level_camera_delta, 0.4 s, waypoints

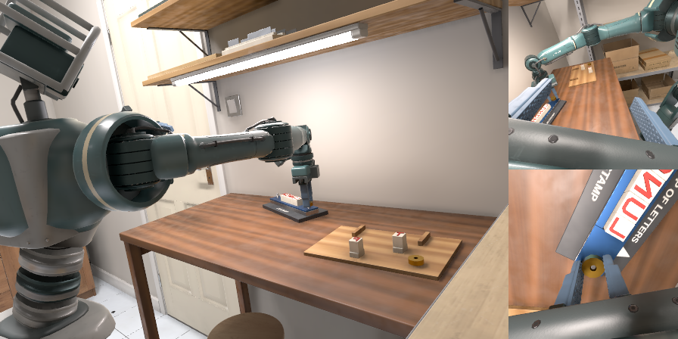R 123 314 1107, 0 100 0, 38 0 92, 28. L -323 54 1158, 72 20 -67, -67 43 -60, 110. Base. Camera 1266, -2 17 99, 99 15 0

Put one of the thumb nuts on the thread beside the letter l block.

R500500500500602500496 L500500500500500500500 B500500500
